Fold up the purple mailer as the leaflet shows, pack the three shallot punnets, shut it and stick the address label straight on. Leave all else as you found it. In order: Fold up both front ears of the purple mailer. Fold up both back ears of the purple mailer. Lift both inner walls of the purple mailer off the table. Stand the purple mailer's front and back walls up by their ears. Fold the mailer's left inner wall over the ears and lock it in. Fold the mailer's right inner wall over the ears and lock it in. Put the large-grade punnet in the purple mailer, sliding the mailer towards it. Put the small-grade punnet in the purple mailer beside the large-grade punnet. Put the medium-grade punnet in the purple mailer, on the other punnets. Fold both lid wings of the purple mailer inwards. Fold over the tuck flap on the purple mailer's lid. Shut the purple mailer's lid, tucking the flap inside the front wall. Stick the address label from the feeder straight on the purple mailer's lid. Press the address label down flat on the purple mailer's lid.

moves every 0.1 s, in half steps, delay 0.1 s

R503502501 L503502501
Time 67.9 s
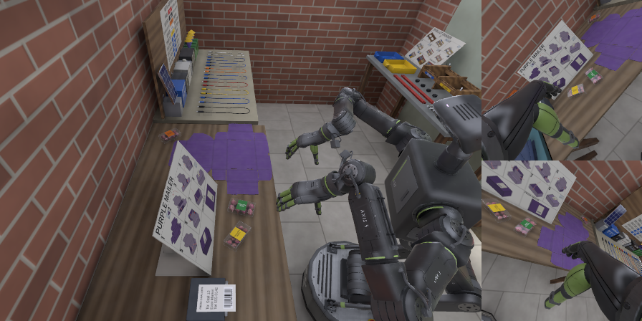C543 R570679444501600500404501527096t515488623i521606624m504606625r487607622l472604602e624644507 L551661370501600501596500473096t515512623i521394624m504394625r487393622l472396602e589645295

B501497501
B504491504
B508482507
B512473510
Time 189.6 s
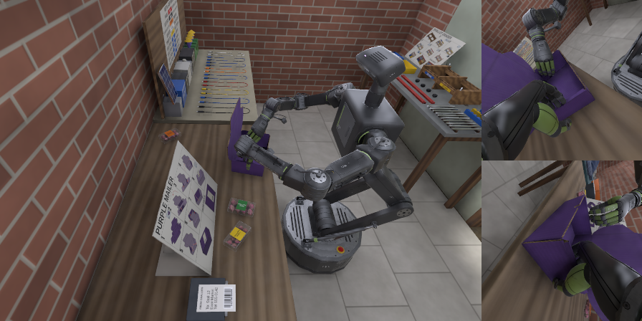C543 R523723527447584510486503401028t515526624i521571625m504568624r488567622l473568610e598701598 L516706463498600503482502402033t515477624i521429626m504429625r488429622l473427610e569663395

Rt500501500 Li500495501
Rt500501500
R497506499t501503499
R493506504499500510500t501512497i500495499m500498499
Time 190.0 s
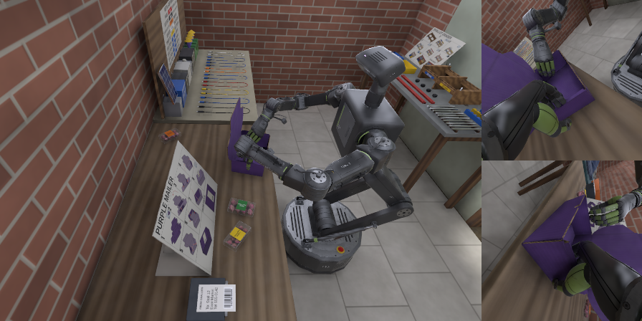C543 R522723526447584510486503401031t515525624i521572625m504569625r488567622l473568610e598701597 L516706463498600503482502402033t515477624i521429626m504429625r488429622l473427610e569663395

R488506508500500522500t502522493i500490498m500495498e522502516
R489506509497498525500t502522493i500488497
R492508510496496524500t501520494i500487497m500493498r499498500l500499500
R495506508498496515500t501514496m500494498
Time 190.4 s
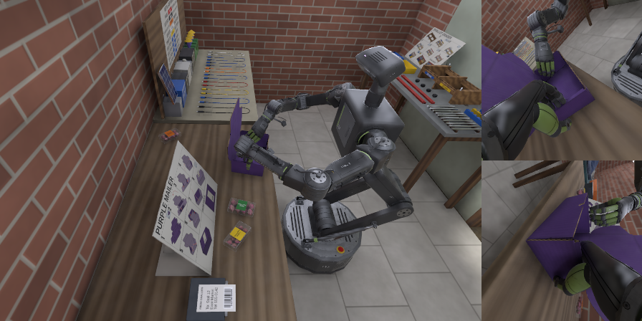C543 R521724528435576508487500401022t515532622i521571625m504567625r488567622l473568610e603703601 L516706463498600503482502402033t515477624i521429626m504429625r488429622l473427610e569663395

R495508508499496506500t501516495i499487497m500493498r500498500
R497510509t500519494i499486497l500499500 Li500496501
R497512509t500520493
Rt500521492i499485496m501492497r500498500l500498500
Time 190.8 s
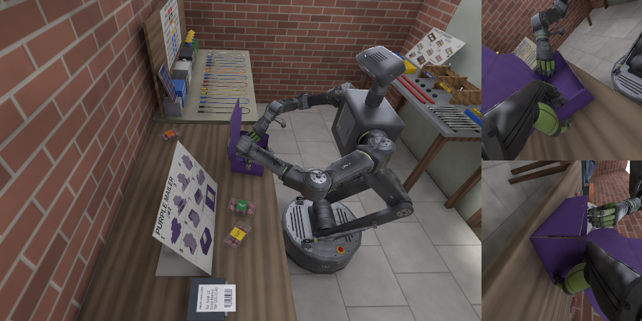C543 R520724528433574507488498401020t517533623i522569625m504566625r488565622l473567610e604702601 L516706463498600503482502402034t515477624i521428626m504429625r488429622l473427610e569663395

Rl500498500
Ri499484496 Li500497501
hold
hold
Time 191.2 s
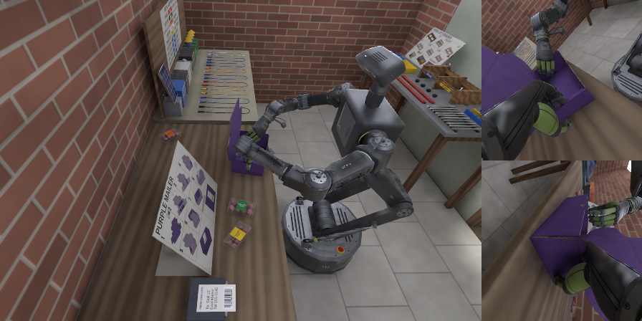C543 R520724528433574508487499401018t516534623i522568625m505565624r488563622l473565610e604702601 L516706463498600503482503402034t515477624i521428626m504429625r488429622l473427610e569663395

Li501498501
hold
hold
R495516508t500523491i499484495m500491497
R495520508500498504500t501525490i499483495
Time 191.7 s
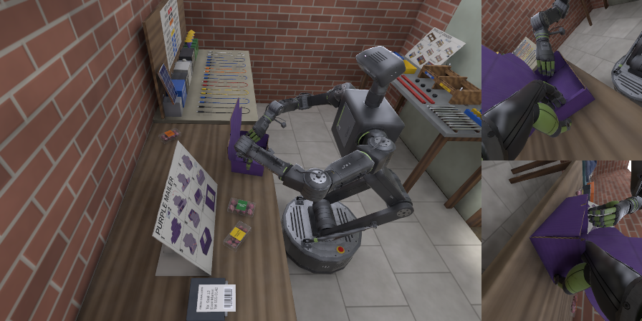C543 R520724528433574508487499401018t516534623i522568625m505565624r488563622l473565610e604702601 L516706463498600503482503402033t515477624i521429626m504429625r488429622l473427610e569663395

R495522508t501527489i499481494m500490497r500498500l500498500 Li500498500
R495526508m500490497
R495528508t503529487i498484494m500492497
R495530508
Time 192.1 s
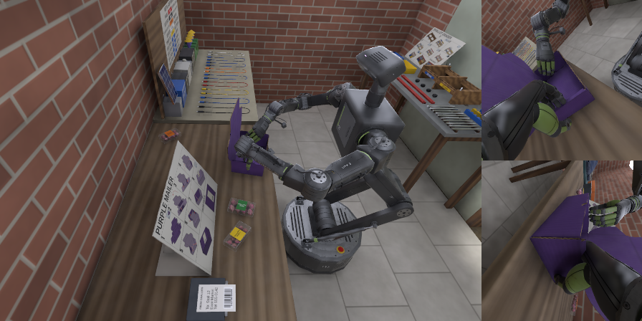C543 R520724528434574509486500401014t515535623i522564625m504562625r488561622l473563609e604703601 L516706463498600503482502402033t515477624i521429625m504429625r488429622l473427610e569663395

R495530508499496506500
Li500497501
hold
hold
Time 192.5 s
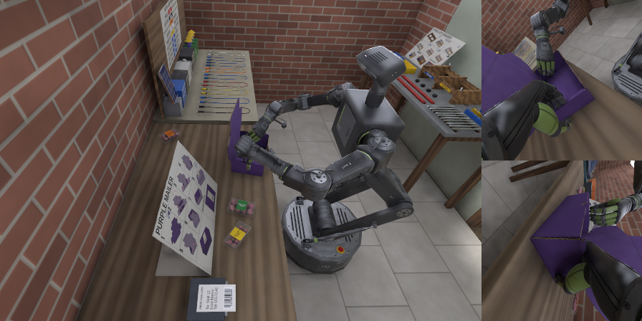C543 R521724529434575510485500401013t515535622i521564624m504562624r488561622l473563609e603703601 L516706463498600503482502402033t515477624i521429625m504429625r488429622l473427610e569663395

hold
R495522508495490508500 Li501497502
R495514508493488507500
R497508509488486508500
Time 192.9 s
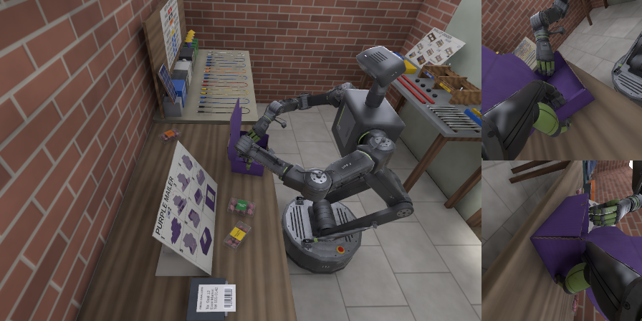C543 R521724529434575508487499401013t515535622i521564624m504562624r488561622l473563609e604702601 L516706463498600503482502402033t515477624i521429625m504429625r488429622l473427610e569663395

R497502509485482510500
R498504508
hold
R498514504500496507500t501529487i500484495m500491497r500498500l499498500
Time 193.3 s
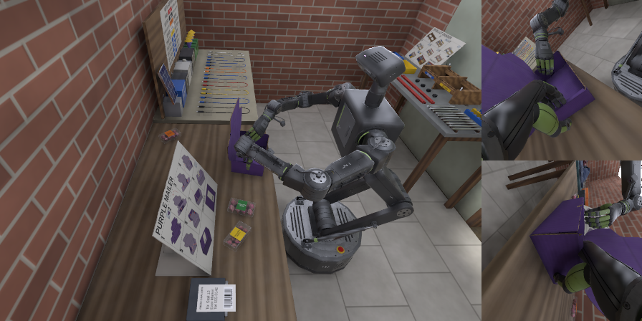C543 R520723529433575501491493401012t518536623i521564624m504562624r488561622l473563609e605701603 L516706463498600503482503402033t515477624i521429626m504429625r488429622l473427610e569663395

R497522502504500507500 Li500497501
R496528500508504505500
R496532500509506503500t502528486r500494498
R494530499508502505500t502527487r500495498
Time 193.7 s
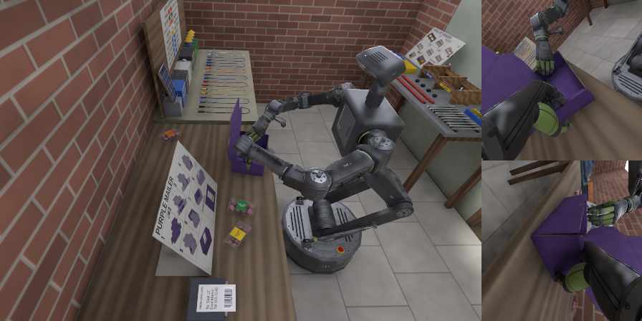C543 R520724530434575510485500401004t516539622i521558623m504558624r487558622l472561609e604702601 L516706463498600503482502402033t515477624i521430626m504429625r488429622l473427610e569663395

Ri499490496r500497499
Li500496500
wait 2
Rr501499499 Li500496501
R494528499t502523489i499492497m500496498
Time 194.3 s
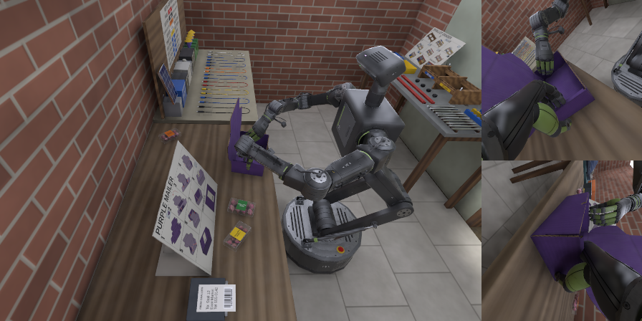C543 R520724530435575509486500401004t516539622i521557623m504558624r488558621l472561609e603702601 L516706463498600503482502402033t515477624i521430625m504429625r488429622l473427610e569663395

R494530499t502517493i499495498m500498499
R494532499500498507500t501513495i500498499m500499500
R494534499500496507500t501511496i500499499m501500500
R496538500t501509497i500501500 Li501495502
R496540500t500508497m500501500
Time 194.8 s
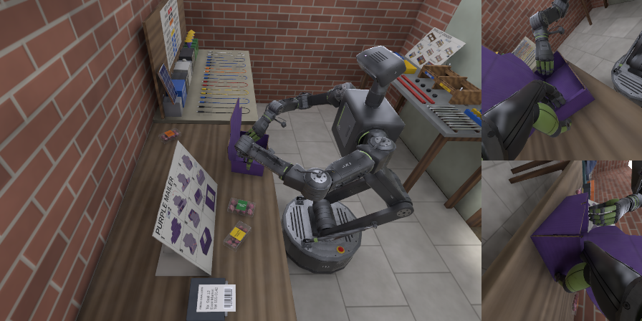C543 R520724529434575508486499401006t516537623i521558623m504558624r488558621l472561609e604702602 L516706463498600503482502402033t515477624i521429625m504429625r488429622l473427610e569663395

R496540500t501507498i500501501r499500500
R496540500t501507498
R496538500t501506498i500501500 Li501496501
Rt501506498i500501500m500501500
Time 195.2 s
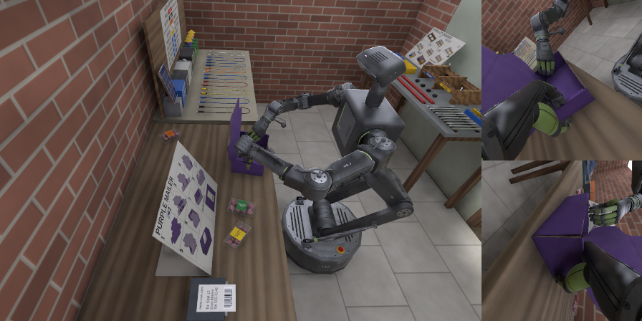C543 R520725529434575508486498401008t515536623i521559624m504559624r487558621l472561609e604702601 L516706463498600503482502402034t515477624i521429626m504429625r488429622l473427610e569663395

hold
hold
Ri500501500
Li501497501
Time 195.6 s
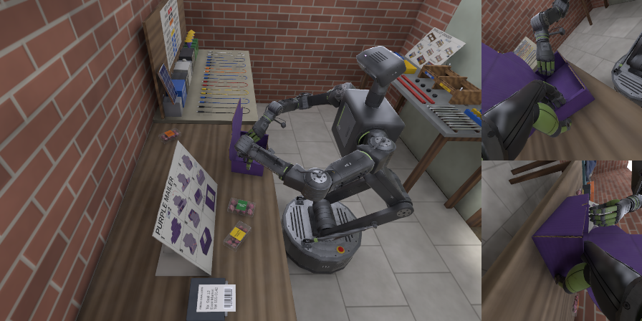C543 R520725529434575507487498401010t514535623i521560624m504560624r487558621l472561609e604702601 L516706463498600503482502402034t515477624i521429626m504429625r488429622l473427610e569663395

Rt501506498
Rt501506499
R497536502502498506500
hold
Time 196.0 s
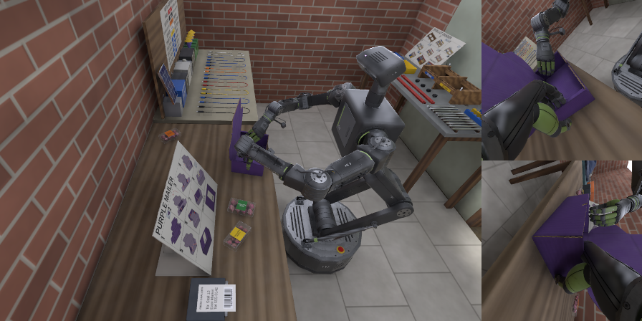C543 R520725529434575507487498401011t514534623i521561624m504560624r487558621l472561609e604702601 L516706463498600503482502402034t515477624i521429626m504429625r488429622l473427610e569663395

hold
Rt502509497i500499500m500499500r501500500
Rt503517494i500495498m500497499r501499500
Rt503521492i500492498m500496499
Rt503522492i500493498l500499500
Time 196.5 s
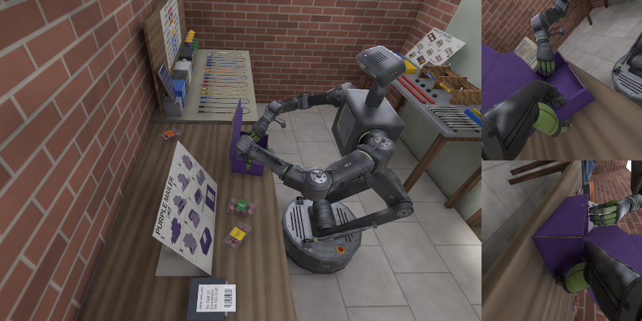C543 R520725529434575507487498401006t514536623i521557622m504557623r488557621l472561609e604702601 L516706463498600503482502402033t515477624i521429626m504429625r488429622l473427610e569663395

Rm500497500r500498500 Li500497500
Rm500497499l500499500
Rt503521491i500495498
Rr500498499
R497534502t502516494i500496499m500498499
R493526500503494508500t501505499i500499500m500499500r500499500
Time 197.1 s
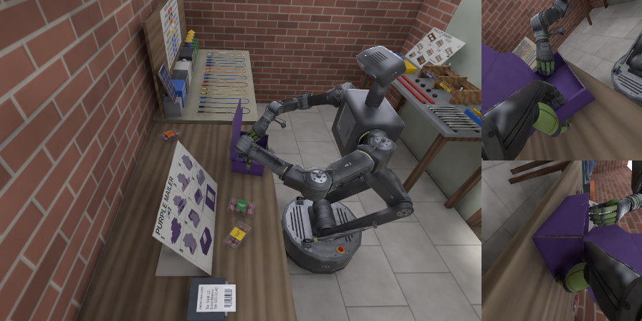C543 R520725529434575508486498401005t514537623i521556623m504557623r488557621l472560609e604702601 L517706463498600503482502402033t515477624i521429625m504429625r488429622l473427610e569663395

R489518498503490508500t500499500i500501500m500501500r500501500l500501500
R488510496t500497500i500504500m500504500r500504500l500504500
R491500497t499497499i500506500m500506500r500506500l500506500 Li500497502
R494494494t499490500i500511502m500511501r500509500l500512500
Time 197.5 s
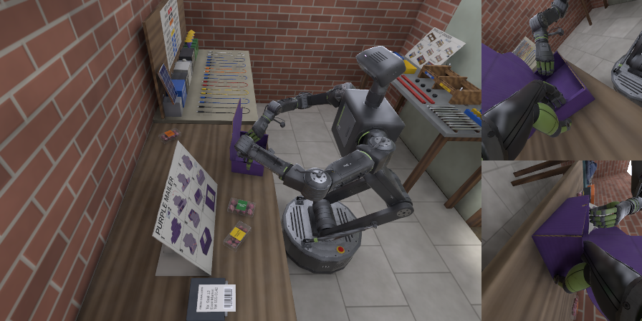C543 R519724528433574506490499400013t515531624i521559623m504560623r488560621l472564609e603701601 L516706463498600503482502402033t515477624i521429625m504430625r488429622l473427610e569663395

R496490493t500489500m500510501r500510500l500509500
R498492497i500507502r500509500l500507500
Rt501497501m500503501l500502500
Rt500501501i500502501
